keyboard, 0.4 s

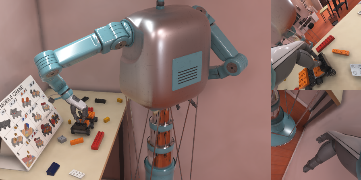R 293 994 1750, 41 91 -4, -78 38 50, 96, tips 15 -12 123, 21 106 124, 4 106 125. L -282 905 1459, 1 100 0, -98 1 18, 0, tips 15 -37 125, 16 -56 125, 6 -44 75. Base. Camera 982, 0 45 89, 100 1 0

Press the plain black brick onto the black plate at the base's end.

L> a3 f14 w1 index 0 -1 0
